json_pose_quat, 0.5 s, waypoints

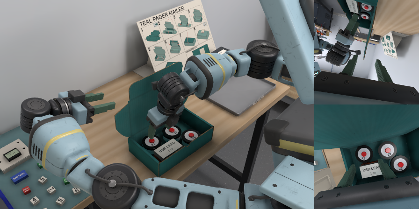R 533 96 108, 28 -3 -96, -9 -100 1, 63. L 624 234 255, -9 -96 -25, 100 -9 -2, 50. Base. Camera 1 658 824, 55 -56 -62, -71 -70 1
{"right": {"position": [0.533, 0.096, 0.108], "rotation": [0.010, 0.989, -0.045, 0.140], "gripper": 0.063}, "left": {"position": [0.624, 0.234, 0.255], "rotation": [0.407, 0.579, 0.540, -0.455], "gripper": 0.050}, "base": [0.000, 0.000, 0.000]}

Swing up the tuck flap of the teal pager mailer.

{"right": {"position": [0.498, -0.005, 0.114], "rotation": [0.007, 0.990, -0.046, 0.135], "gripper": 0.028}}
